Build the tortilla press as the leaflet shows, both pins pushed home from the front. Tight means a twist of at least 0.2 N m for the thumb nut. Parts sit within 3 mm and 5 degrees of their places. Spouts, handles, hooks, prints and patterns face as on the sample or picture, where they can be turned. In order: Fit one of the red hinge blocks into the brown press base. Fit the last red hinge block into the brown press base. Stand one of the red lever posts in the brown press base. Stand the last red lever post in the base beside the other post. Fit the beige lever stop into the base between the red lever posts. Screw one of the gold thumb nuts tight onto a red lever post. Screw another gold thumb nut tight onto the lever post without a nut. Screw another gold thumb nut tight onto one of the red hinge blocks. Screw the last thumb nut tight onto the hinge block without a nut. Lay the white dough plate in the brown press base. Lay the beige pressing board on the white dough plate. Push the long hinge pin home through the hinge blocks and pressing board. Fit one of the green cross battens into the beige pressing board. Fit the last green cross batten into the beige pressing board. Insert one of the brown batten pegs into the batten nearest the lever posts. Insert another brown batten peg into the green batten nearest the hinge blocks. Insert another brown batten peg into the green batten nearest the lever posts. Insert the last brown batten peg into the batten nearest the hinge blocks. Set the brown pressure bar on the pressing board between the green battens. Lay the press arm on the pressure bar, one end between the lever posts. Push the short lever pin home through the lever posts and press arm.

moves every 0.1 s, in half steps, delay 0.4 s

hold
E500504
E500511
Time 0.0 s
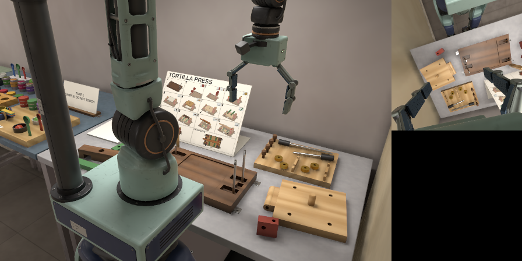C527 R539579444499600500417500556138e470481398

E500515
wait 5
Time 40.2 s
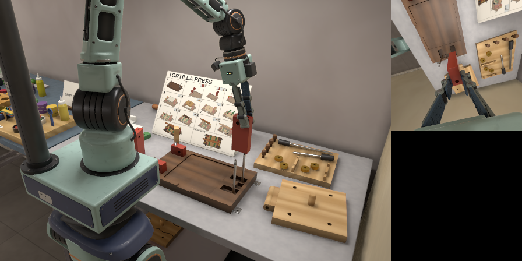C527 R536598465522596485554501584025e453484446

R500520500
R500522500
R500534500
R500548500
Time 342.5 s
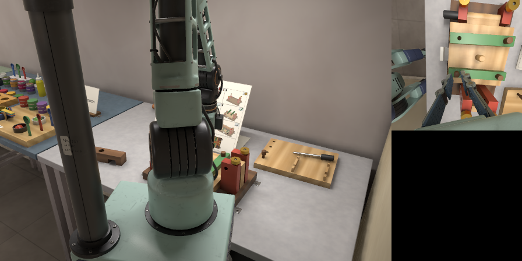C527 R505628456499600500521500598024e488486407

hold
hold
hold
R500502502
hold
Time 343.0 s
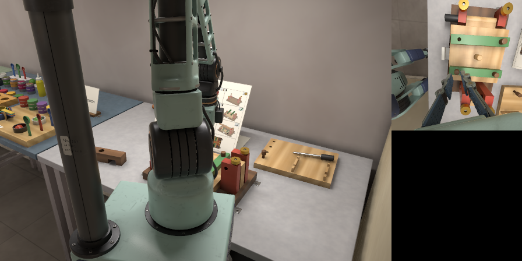C527 R505626455499600500521500598024e488485406

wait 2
R500484500500500500516
R503468503
R518456517500504500500
R535454538500508500500
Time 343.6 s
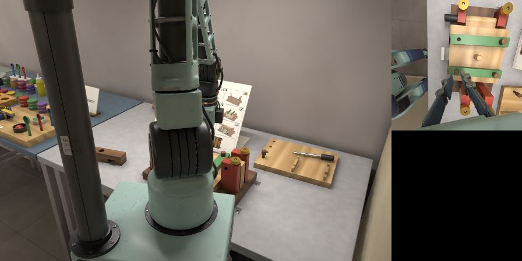C527 R505626456499600500521500598024e488485406

R555470558498510500500
R568494567498512500500
R573506572500516500500
R575508572500516500500
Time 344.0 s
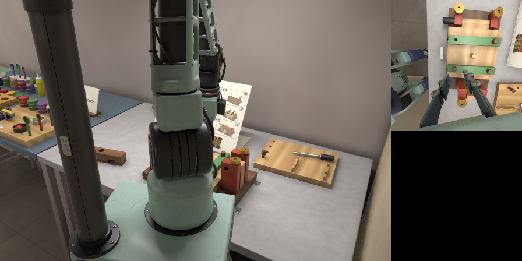C527 R509617460499600500524500597040e489484402

R574512568500516498500
R576518568502518498500
R577522563502520498500
R581526562502520500500
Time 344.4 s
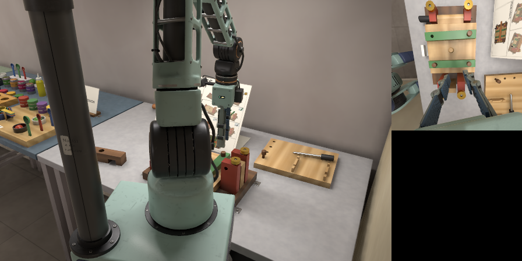C527 R524617475498600499534502594040e492490418

R580530558502520500500
R577534553502520498500
R574536548502518498500
R568538541502518500500
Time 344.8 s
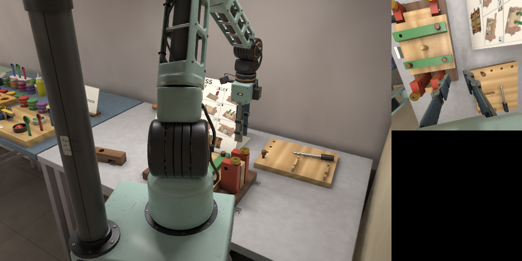C527 R542622490499600499548502588040e498501434

R551532528502514500500
R530520518502510498500
R514508509
hold
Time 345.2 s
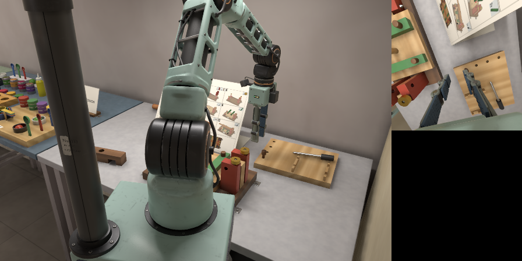C527 R559631501498600498561502579040e507514446

hold
R500500500
hold
hold
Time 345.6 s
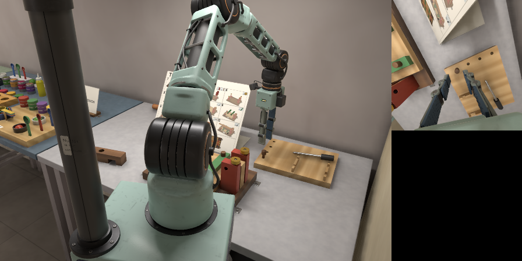C527 R562632503499600499564501577040e510518449

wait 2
R500516500
R500532500502500500500
R500546500
R500548500
R500544500
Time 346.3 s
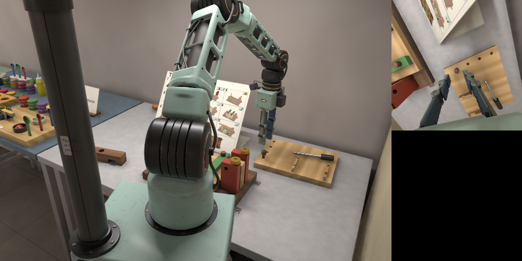C527 R562633503500600499564501577040e510519449

R500536500
R500518500
hold
R500500500
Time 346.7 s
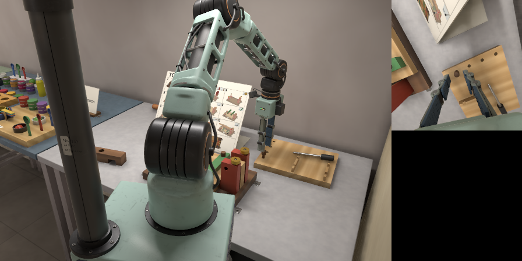C527 R562642503499600500564501577040e512523452

hold
R500500500500500500460
hold
hold
hold
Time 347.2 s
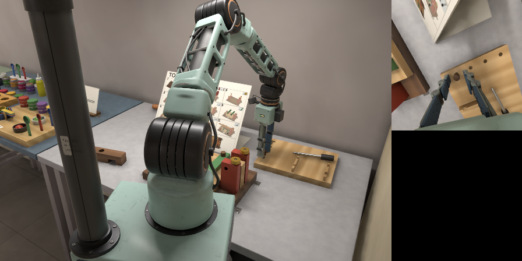C527 R562646503500600500564500577040e512524453

hold
hold
hold
hold
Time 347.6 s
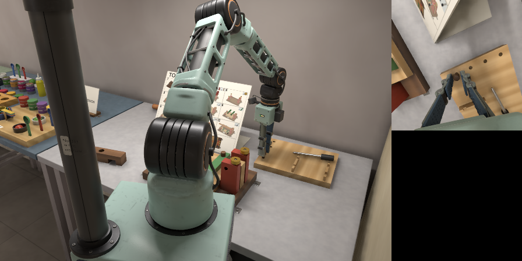C527 R562646503500600500564500577016e512524453

R500484500
R498464500
R496440499
R493422495
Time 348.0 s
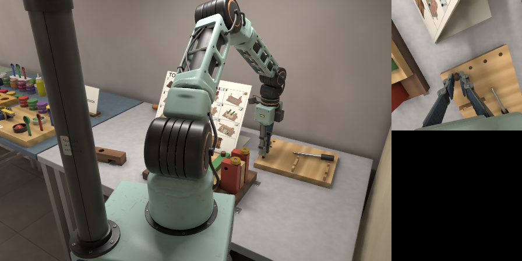C527 R562646503500600500564500577016e512524453

R479414490
R464418485
R442434476
R424452469498502500500
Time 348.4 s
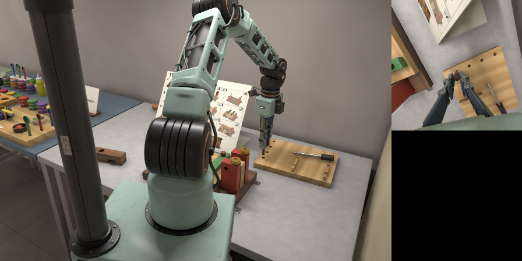C527 R562634502500600500564500577016e509518449

R410472464
R404490461
R401502460498502502500
R399504458
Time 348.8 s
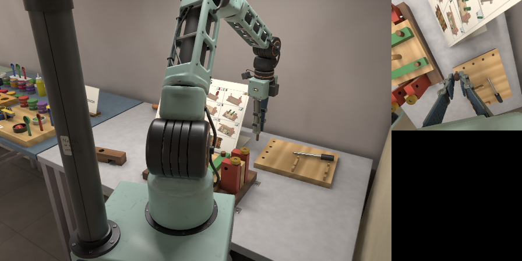C527 R547618496500600501564499577016e500505439

R399504458
R399504458498502500500
R399506460
R399506460
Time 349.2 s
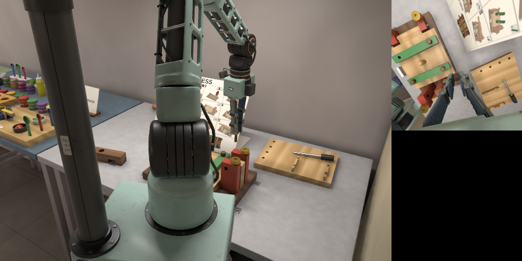C527 R525618488500600500565500576016e489496429

R397504459
R401504460500502502500
R406508461
R417514465498502500500
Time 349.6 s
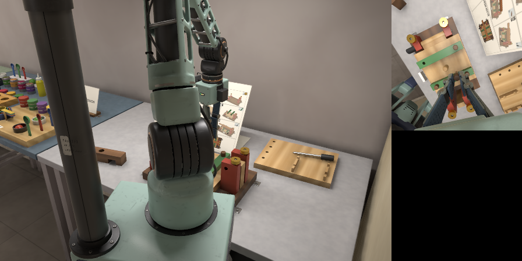C527 R506619480500600500566500575016e481491419

R446524479
R476530491
R493520497
hold
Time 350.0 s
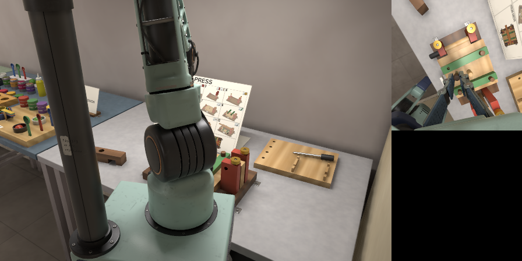C527 R484622471501600500567500575016e476488411

hold
hold
hold
hold
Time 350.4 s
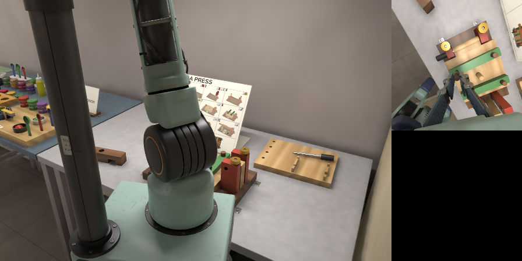C527 R482625470500600499567500575016e474489413

hold
R502506500502500500500
R503512497504500499500
R501514496
R500510498
R498506502
R498504502
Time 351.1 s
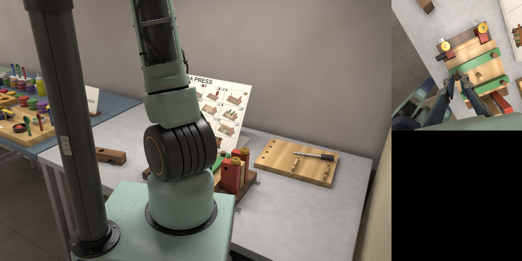C527 R482626470500600500567500575016e474489413

R497504503
R497504503
R498508502
R500516500
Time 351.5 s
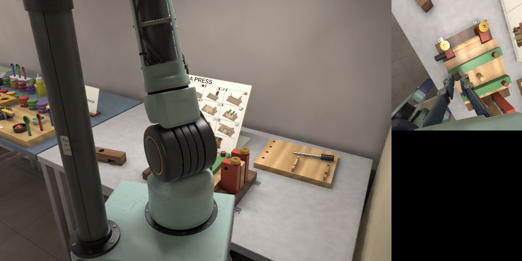C527 R482628470500600501567499574016e474490414

R500524500
R500526500
R500528500
R500530498
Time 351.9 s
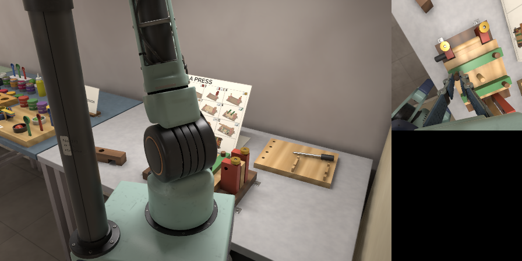C527 R482629470500600501567499574016e473491415

R500528498
R502526498500500500500
R502518500
hold
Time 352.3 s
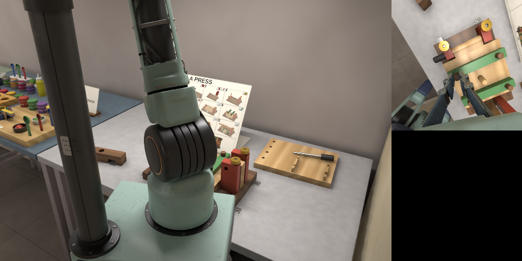C527 R482634470500600501567499574016e472493419

R500510500
hold
hold
R500506500
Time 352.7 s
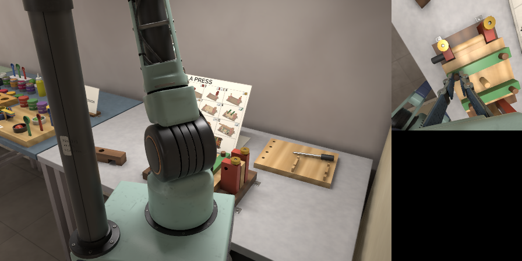C527 R482636470500600502567499575016e472494421

R500502500
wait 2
R500502500500500500540
R500502500500500500540
R500502500500500500540
R500502500500500500532
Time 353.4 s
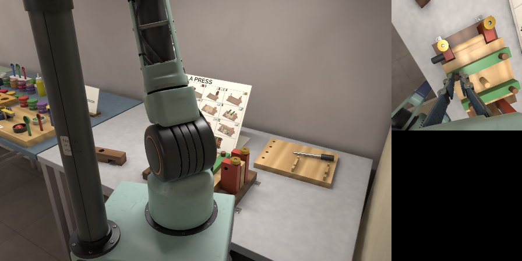C527 R482636470500600502567499575016e472494420

hold
hold
hold
hold
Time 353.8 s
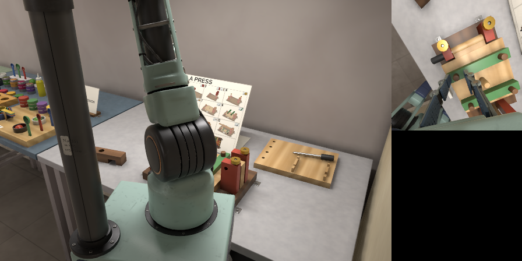C527 R482636470500600502567499575056e472494421

R498482500
R491468504500498500500
R463476520500494500500
R431492539498490500500
R410502550498486500500
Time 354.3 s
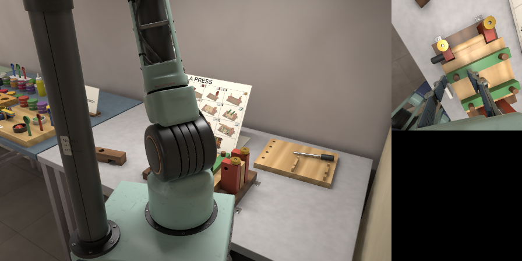C527 R482635470500600502567499575061e472493419

R405504551500486500500
R406506549500486500500
R403506554500484500500
R403506554500484502500
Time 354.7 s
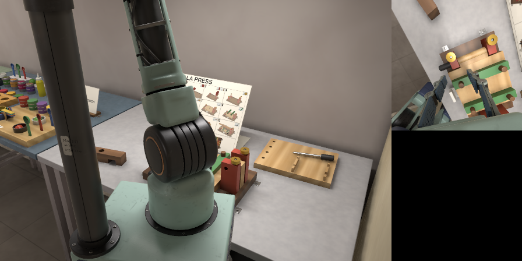C527 R469632478500600501561499579061e466495420

R405504551500486502500
R407504553500486502500
R405504553500484502500
R405504551500486500500
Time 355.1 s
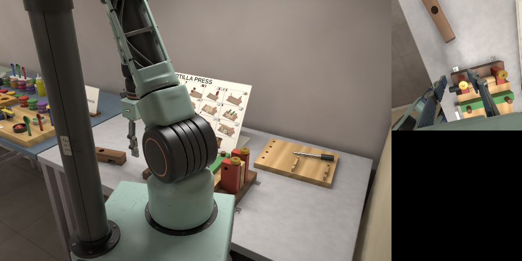C527 R445633490500600500550500586061e456502426

R409504550500486500500
R409508550500486502500
R420514546500488502500
R449524529500492502500
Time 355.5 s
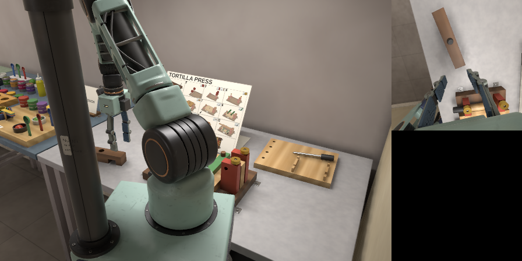C527 R427634501501600499542500591061e447513432

R476530513
R495520505
hold
R500500500
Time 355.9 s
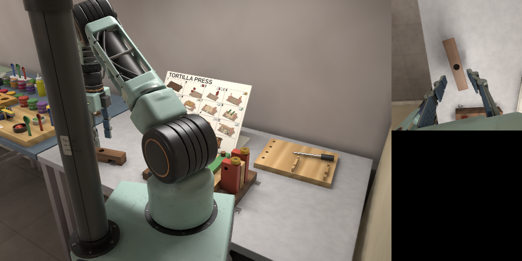C527 R411637510501600498534501594061e440527439

hold
hold
hold
hold
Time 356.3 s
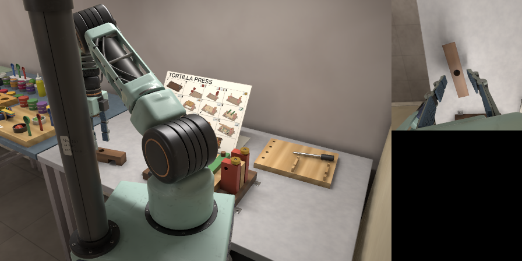C527 R410640510500600499534501594061e440528440

hold
R500514500
R500532502502498500500
R500546502
R500548500500500500500
R500542500
R500534500
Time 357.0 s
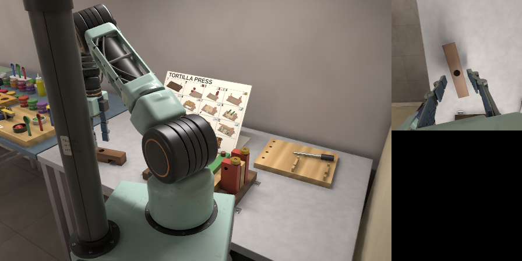C527 R410642511500600499533501594061e439530440

R500520500
hold
hold
hold
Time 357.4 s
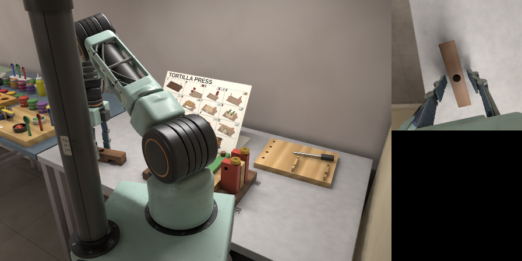C527 R410652511500600499533500594061e438535443

R500500500500500500460
R500500500500500500460
R500500500500500500460
R500500502500500500460
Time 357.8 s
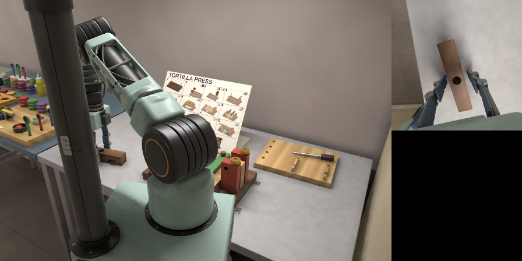C527 R410653511500600500533500594061e438535443

R500500500500500500461
hold
R500500500
hold
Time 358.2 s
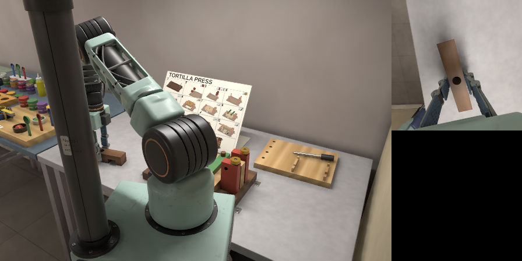C527 R410653511500600500533500594039e438535443

hold
R500484500
R502466500
R508440498
R515426493
R532424487500502500500
